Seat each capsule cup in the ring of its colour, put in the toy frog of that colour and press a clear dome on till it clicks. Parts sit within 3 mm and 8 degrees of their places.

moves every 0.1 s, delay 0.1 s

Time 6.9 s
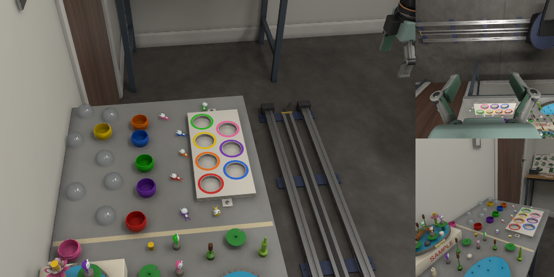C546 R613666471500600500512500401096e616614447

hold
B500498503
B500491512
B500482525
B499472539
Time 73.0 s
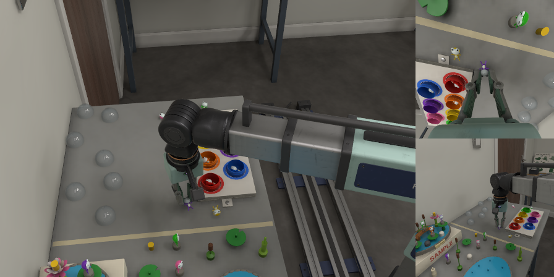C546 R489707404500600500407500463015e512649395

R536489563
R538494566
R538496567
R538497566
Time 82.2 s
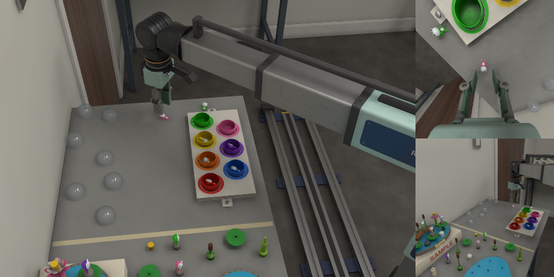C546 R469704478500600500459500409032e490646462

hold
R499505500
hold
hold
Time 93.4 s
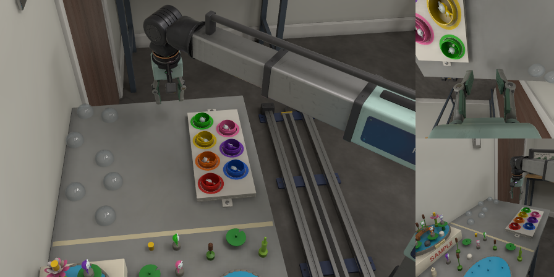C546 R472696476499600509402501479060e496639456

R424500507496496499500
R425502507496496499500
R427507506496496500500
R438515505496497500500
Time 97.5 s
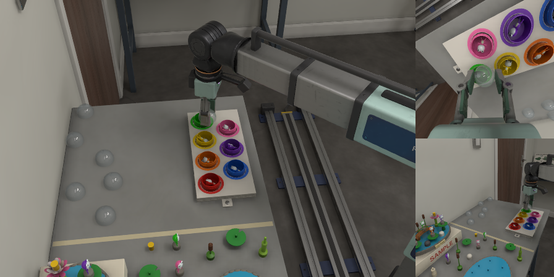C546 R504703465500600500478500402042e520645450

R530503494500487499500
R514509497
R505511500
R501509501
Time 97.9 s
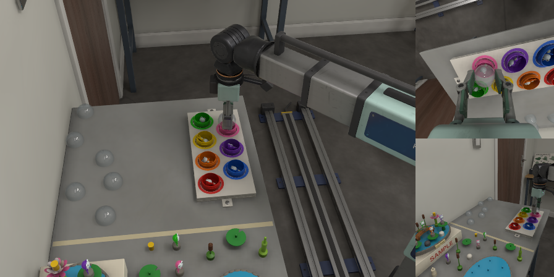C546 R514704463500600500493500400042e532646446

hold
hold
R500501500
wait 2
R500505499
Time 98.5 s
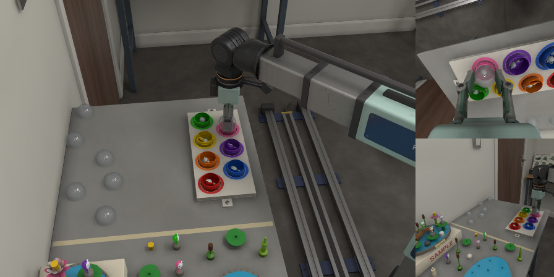C546 R514706464500600500493500400042e532648447

R501509499500500500514
R501509499
hold
hold
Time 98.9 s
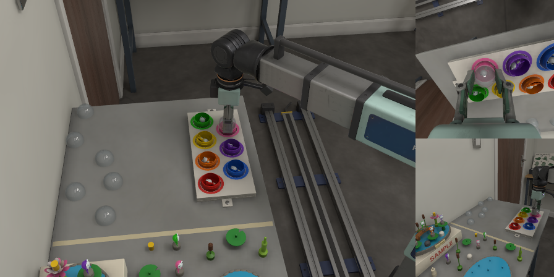C546 R514708463500600500493500400047e532649446

R500498500
R500488500
R499478500
R499476500
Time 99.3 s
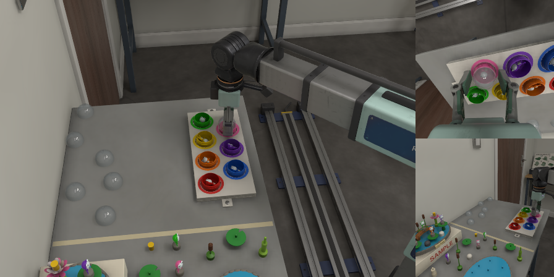C546 R514708463500600500493500400056e532649446

R499482501500500500460
R499490501500500500460
R499495501500500500460
R500498500500500500460
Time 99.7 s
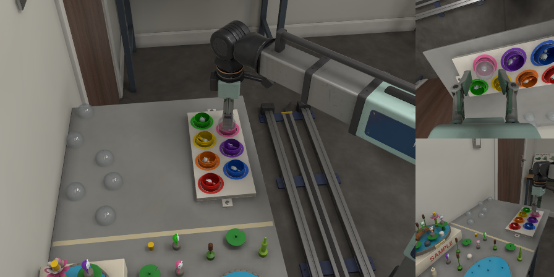C546 R514701464500600500493500400053e532644446

R500500500500500500466
hold
R500502500
R500507500
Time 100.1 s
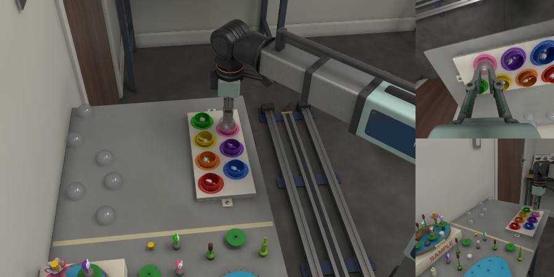C546 R514701464500600500493500400012e532643447

R500512500
R500512500
hold
hold
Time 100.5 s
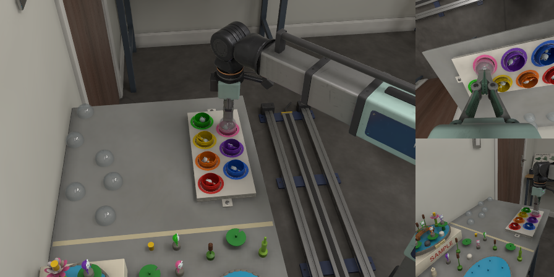C546 R514702463500600501493501400000e532644446

hold
R500500500
R500490500
R499477500
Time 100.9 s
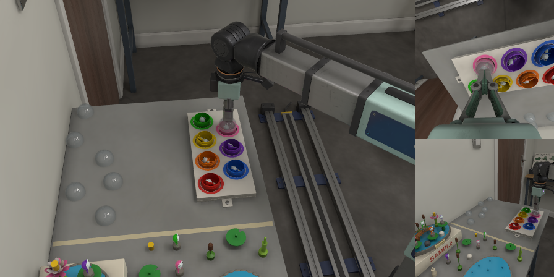C546 R514702463500600501493501400000e532644446

R497464501
R485456503500500501500
R471456506500500502540
R451466510500499504540
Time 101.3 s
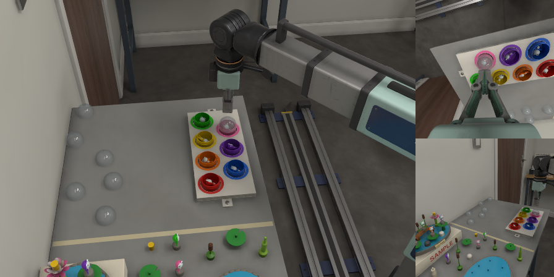C546 R513693464500600501493501400000e531636447

R436480513500499505540
R425492515500500505540
R422497516500500505539
R421499516500500506500
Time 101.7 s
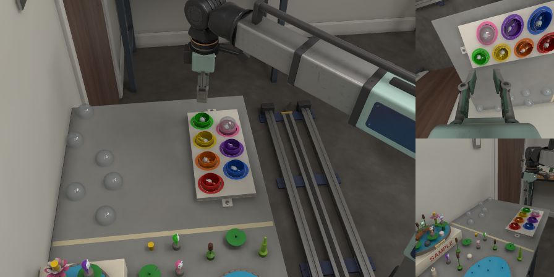C546 R494684468496600501493500400043e516629451

R421500516500500506500
R421500516501500506500
R420500516501500506500
R421500516501500506500
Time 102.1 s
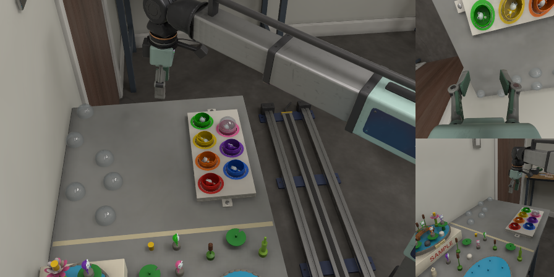C546 R468684473490599501493500400062e494629457

R421500516500500506500
R421500516500500506500
R421501516500500506500
R423506515501500506500
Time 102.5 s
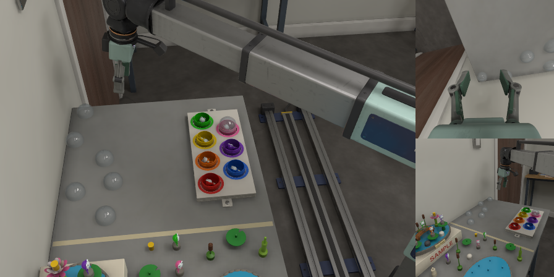C546 R442683478483599501493500400062e472629463

R429514514501500506500
R445529512501500505500
R463543508
R482549504500500502500
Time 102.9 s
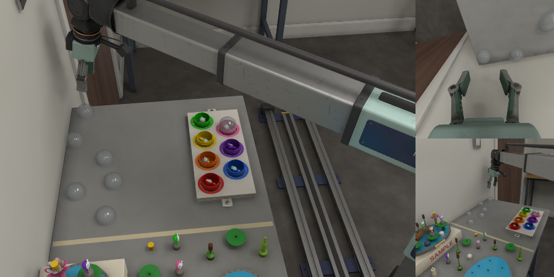C546 R418687483477597502493500400062e452633468

R493547501
R499535500
R500524500
R500513500
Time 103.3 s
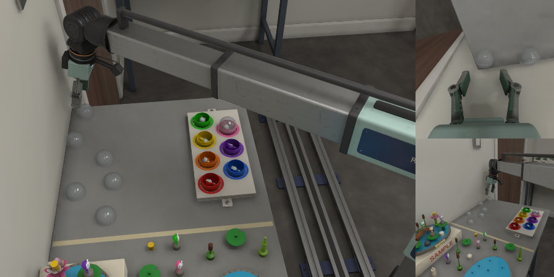C546 R414703484476597502493500400062e448647469

hold
hold
hold
R501510500
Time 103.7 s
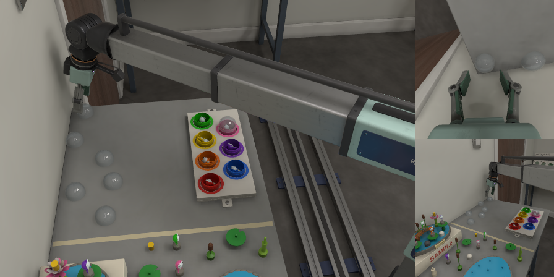C546 R414706484476597502493500400062e448650469

R502520500
R502525500
R501521500
hold
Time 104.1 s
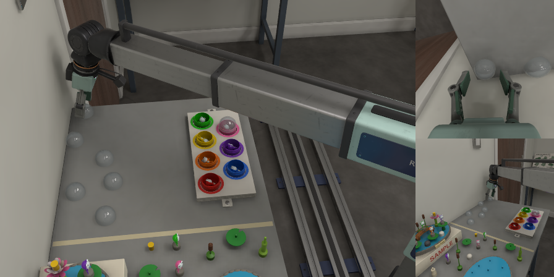C546 R414711484476597502493500400062e449654469

R500506500
hold
R500500500500500500474
hold
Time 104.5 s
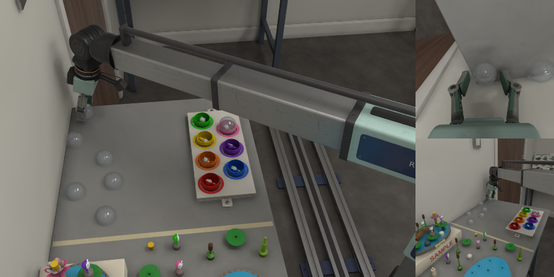C546 R414714484476597502493500400062e449657469

hold
hold
hold
hold
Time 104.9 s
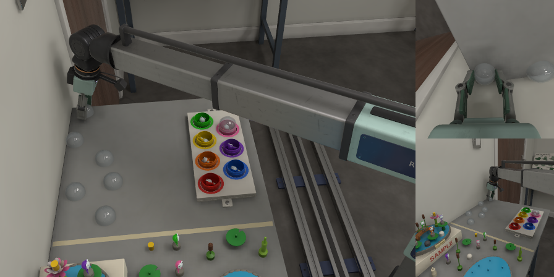C546 R414714484476597502493500400042e449657469

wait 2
R510495498
R522490496500499500500
R541487493500498500500
R556488491500496500500
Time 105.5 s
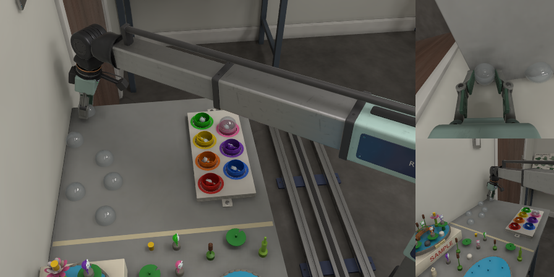C546 R417712483476597502493500400042e451655469

R566490489500496500500
R570491489500495500500
R572491489500496500500
R572492488500495499500
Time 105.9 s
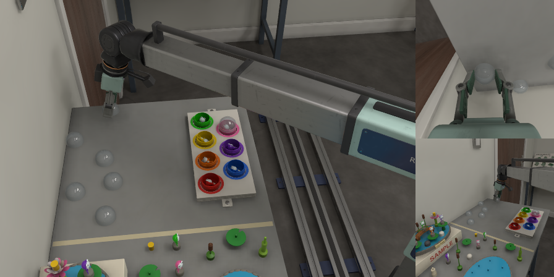C546 R436709480475597501497500400042e471652466

R572492488500496499500
R572492488500495499500
R571492488500496500500
R572492489500496500500
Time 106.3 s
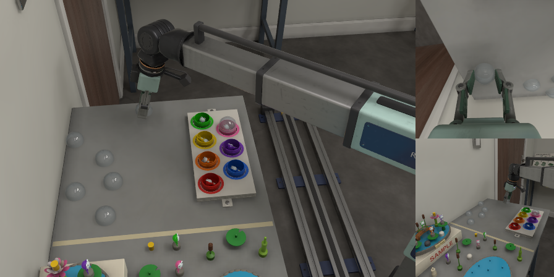C546 R460706476476597500503500400042e493649461

R571492489500496500500
R569492489500496499500
R560493490500496499500
R547495492
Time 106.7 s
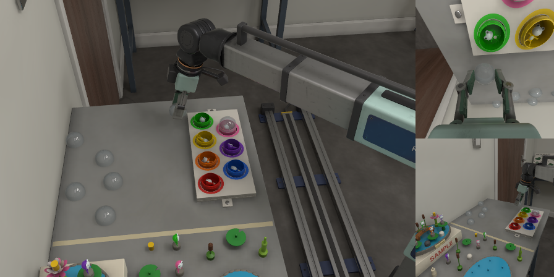C546 R484703473475597499508501400042e516647457

R529502495500498500500
R514508498
R504511499
R500509500
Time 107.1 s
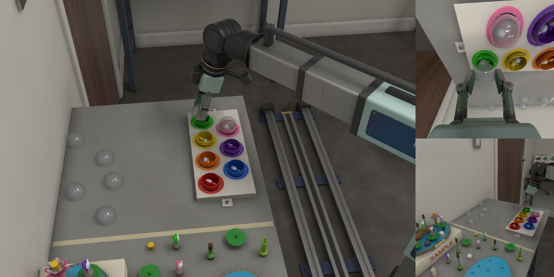C546 R496703471476597498510501401042e528647455

hold
R500503500
hold
hold
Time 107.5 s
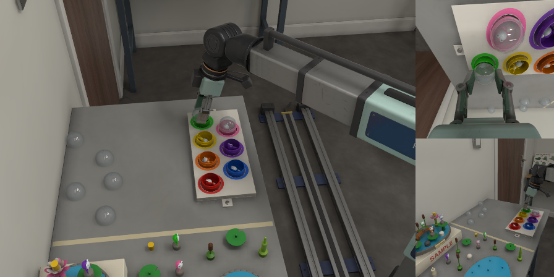C546 R496705471476597498510501401042e528649455

hold
R502501500
R504502500
R504505500
R503507500500500500514
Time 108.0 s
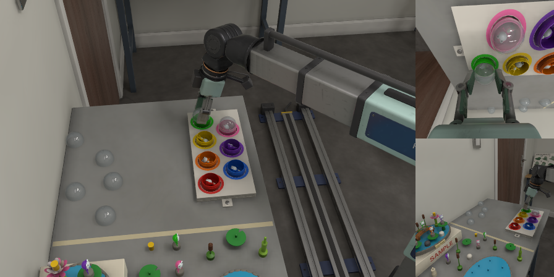C546 R496706471476597498510501401042e528649455

R501506500
hold
hold
hold
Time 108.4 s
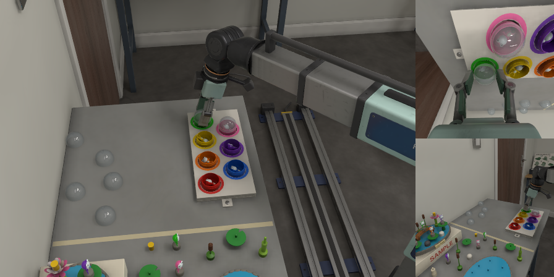C546 R497708471476597498510501401055e529650454

hold
R500498500500500499500
R499490500500500493500
R499481500501500487500
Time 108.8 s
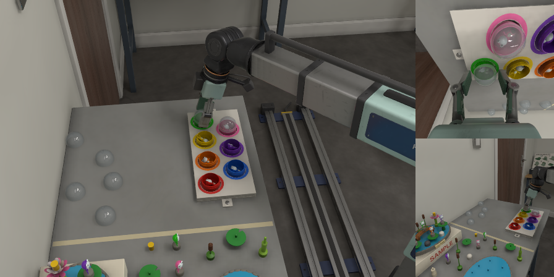C546 R497707471476597498510500401056e529651455

R499479501502500481500
R499484500502500480460
R500491501501500485460
R499496500501500492460
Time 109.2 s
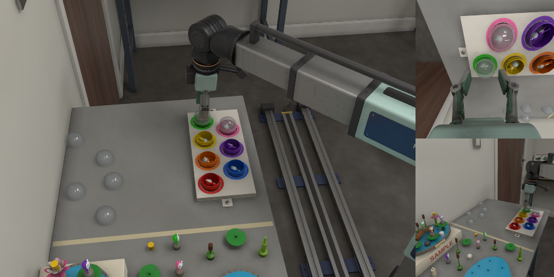C546 R497701471495600500510500401056e520644455

R500498500500500497460
R500499500500500499471
R500500500500500500500
R500502500
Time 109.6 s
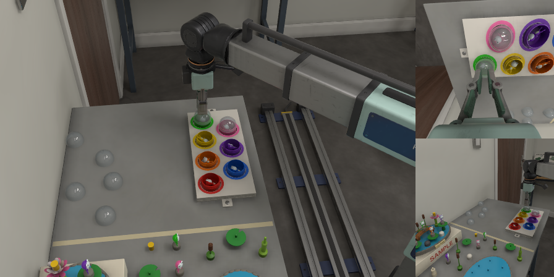C546 R497701471500600500510500401003e516643454

R500507500
R500512500
R500512500
hold
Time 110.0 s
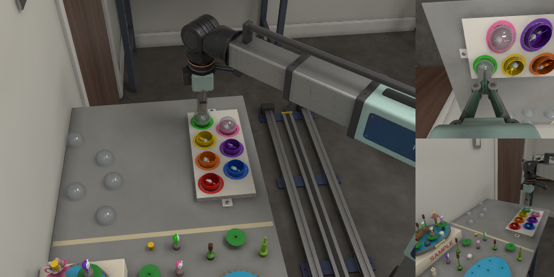C546 R497702471500600500510500401000e516644454

hold
R499500500
R498492500
R488487498500500501500
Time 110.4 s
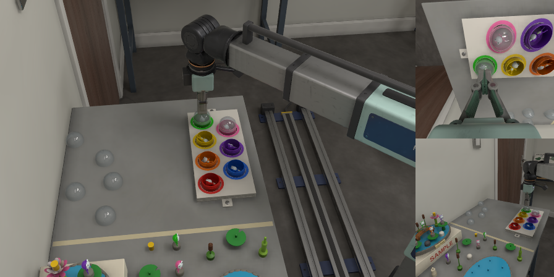C546 R497702471500600500510500401000e516644454

R476485496500500503540
R458491492499500505540
R442498490499500507540
R432503488499500508540
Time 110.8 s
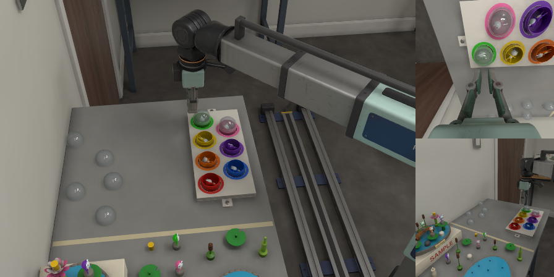C546 R488698469496600500510500401026e511641454

R428505487499500509524
R426505487499500509500
R426505487499500509500
R426505487499500509500
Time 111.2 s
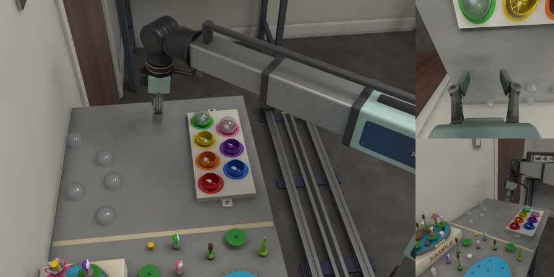C546 R465700465487599499510500401062e495643452

R426505487499500509500
R427505487499500509500
R427505486499500509500
R427506487499500509500
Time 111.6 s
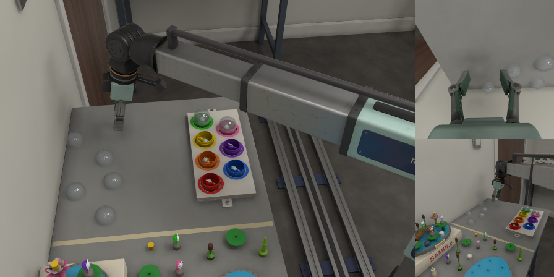C546 R440701461478597498510500401062e477645449

R429506487499500509500
R438505489499500508500
R451504491499500507500
R470506495
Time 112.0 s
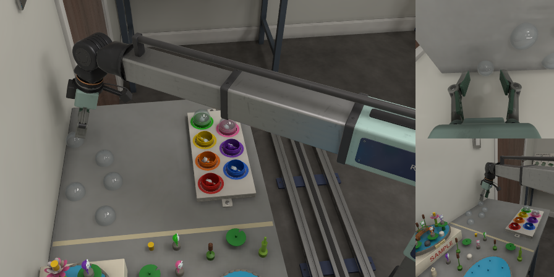C546 R418703457469595497510500401062e459648447

R485508498
R496508499
hold
hold
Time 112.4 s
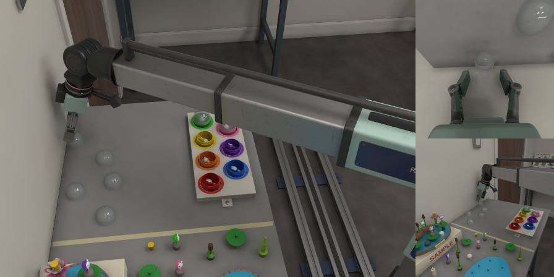C546 R412705456466594496510500401062e454650446

hold
R501511500
R501520500
R501525500
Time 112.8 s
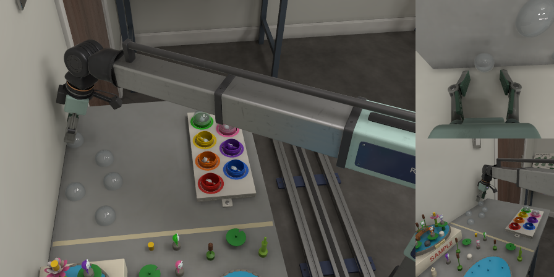C546 R412707456466594496510500401062e454651446

R501521500
R501512500
hold
R500502500
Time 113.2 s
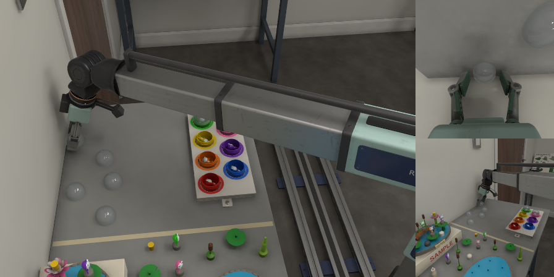C546 R413713456466594496510500401062e454657446

R500501500500500500474
hold
hold
hold
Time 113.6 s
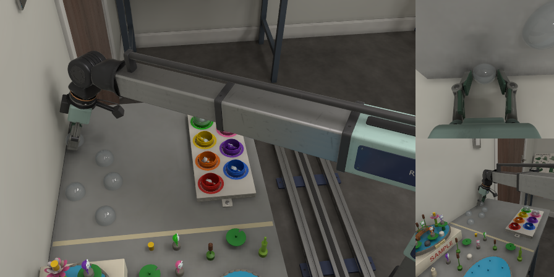C546 R413714456466594496510500401046e454658446

hold
hold
hold
hold
R505488499
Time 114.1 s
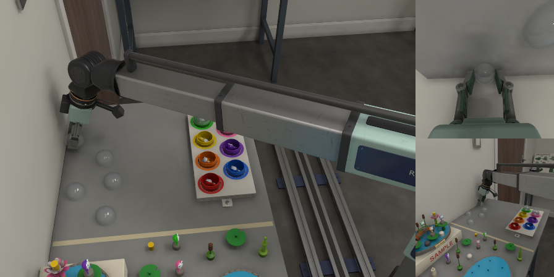C546 R413714456466594496510500401042e454658446

R513477499
R532471499
R551475498
R566485498
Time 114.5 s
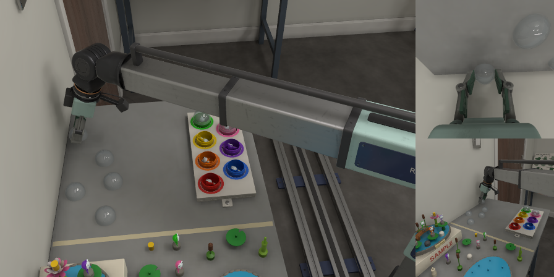C546 R418707455466594496510500401042e458653446

R574492498
R577495497
R578496497
R578496497
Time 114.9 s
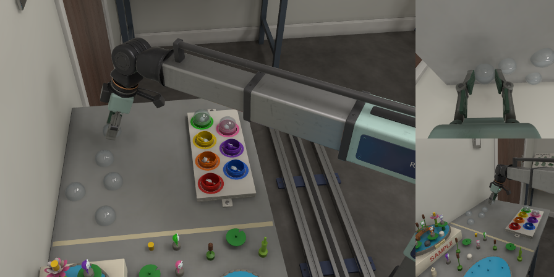C546 R442704455466594496510500401042e480649444

R578497497
R578497497
R578497497
R578497497
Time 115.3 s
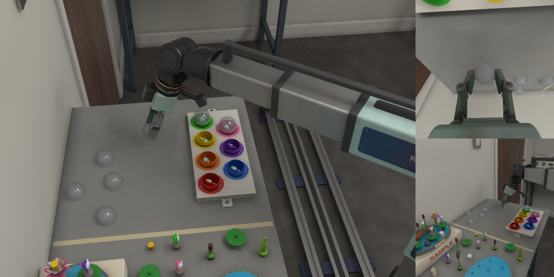C546 R468703454466594496510500401042e505648442

R575497498
R566498498
R552499498
R533504499
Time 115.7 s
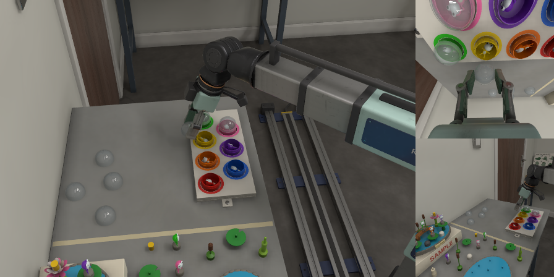C546 R492702453465594496510500401042e529647439

R516509499
R505511500
R501510500501500500504
hold
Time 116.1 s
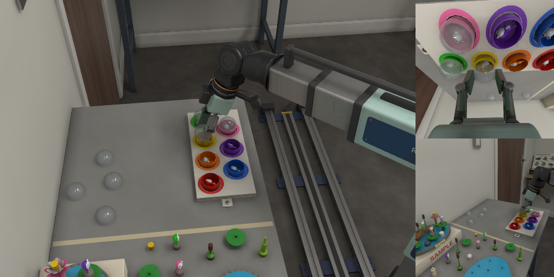C546 R498704453466594496510500401044e536649439

hold
R500500500500500500490
hold
hold
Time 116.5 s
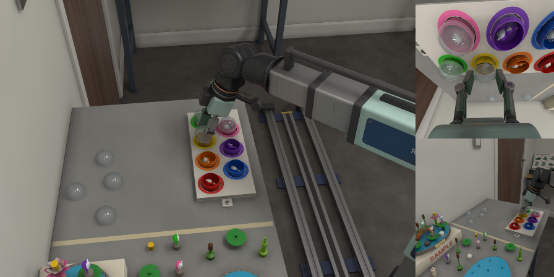C546 R498705453466594497510500401046e537650438

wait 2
R501502500
R503504500
R503507500
R502508500500500500510
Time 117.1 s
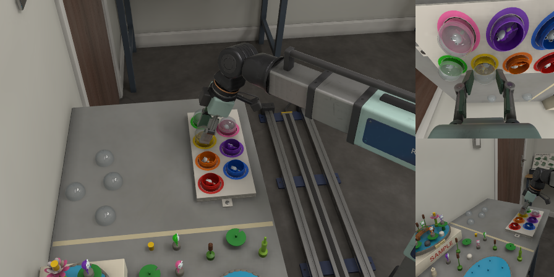C546 R499706453466594497510500401046e537650438

hold
R500504500
hold
R500499500500500498500
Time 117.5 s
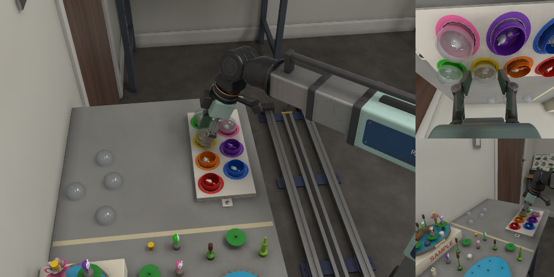C546 R499708453466594497510500401056e537652438

R499490500501500490500
R499480500502500481500
R498478500503500474500
R499483500503500472460
